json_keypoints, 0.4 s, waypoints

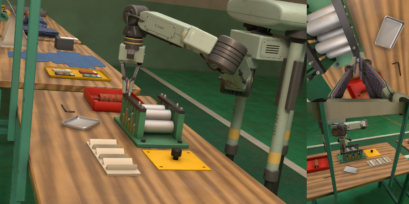R 624 -42 132, 0 0 -100, 92 -40 0, 6. Base. Camera 1219 1562 474, -39 -90 -22, -92 37 13
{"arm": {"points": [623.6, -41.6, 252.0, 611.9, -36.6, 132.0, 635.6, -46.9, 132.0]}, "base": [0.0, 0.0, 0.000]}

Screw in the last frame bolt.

{"arm": {"points": [625.0, -41.2, 251.0, 622.2, -28.1, 131.0, 627.7, -54.6, 131.0]}, "base": [0.1, 0.1, 0.000]}
